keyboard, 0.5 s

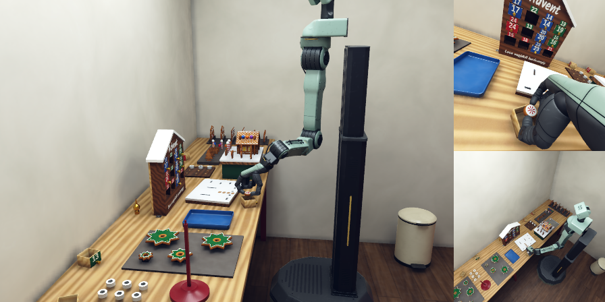R 80 709 1712, -12 97 -21, -86 0 50, 16, tips 23 32 129, 23 81 130, 8 53 81, -13 50 72. Base. Camera 1611, -1 28 96, 100 2 0

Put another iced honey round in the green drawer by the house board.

> f12 e1 x4 thumb 0 -1 0
